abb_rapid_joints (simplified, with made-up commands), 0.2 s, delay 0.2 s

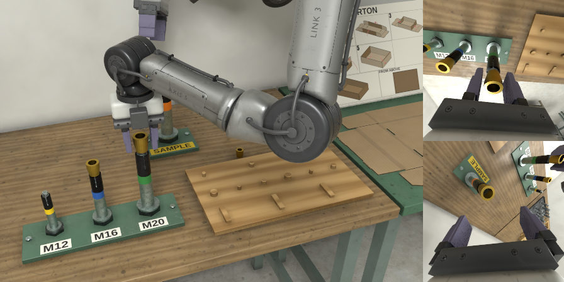R joints 31 10 -41 91 49 -94 31, 480 -1 301, -8 41 -91, -25 87 41, 94. L joints -6 15 -4 110 15 -102 135, 353 291 192, 0 -1 -100, -80 -59 0, 40. Torso joints 652. Base. Camera -68 915 672, 33 -77 -55, -92 -39 -1
T_ROB_R: MoveAbsJ [30.9,9.7,-40.7,91.2,48.6,-94.3,31.3], v10, fine, tool0;
T_ROB_R: g_MoveTo 94.0;
T_ROB_L: MoveAbsJ [-6.4,15.4,-3.5,109.8,15.4,-101.6,135.1], v10, fine, tool0;
T_ROB_L: g_MoveTo 40.0;
Set_torso [652.4];
Set_base [0.0,0.0,0.0];

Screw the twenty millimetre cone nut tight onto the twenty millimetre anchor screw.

T_ROB_R: MoveAbsJ [30.8,9.7,-40.7,91.2,48.5,-94.2,31.2], v10, fine, tool0;
T_ROB_L: MoveAbsJ [-5.7,0.4,8.9,109.7,1.5,-104.2,161.7], v300, fine, tool0;
